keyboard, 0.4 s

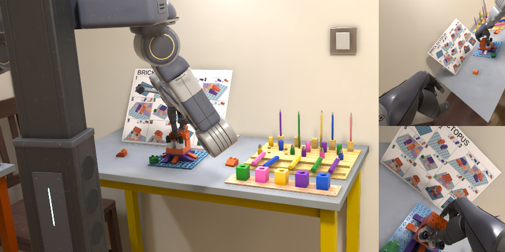R -70 504 1706, 0 100 0, 41 0 91, 15, tips 15 26 124, 16 67 126, 6 45 63, -10 43 56, -22 42 51. L -515 288 1796, 1 100 0, -78 1 -63, 12, tips 15 -28 124, 16 -67 126, 6 -43 74, -10 -40 66, -21 -39 59. Base. Camera 600, -2 27 96, 100 7 0

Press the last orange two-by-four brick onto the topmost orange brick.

R> d2 f1 w1 x15
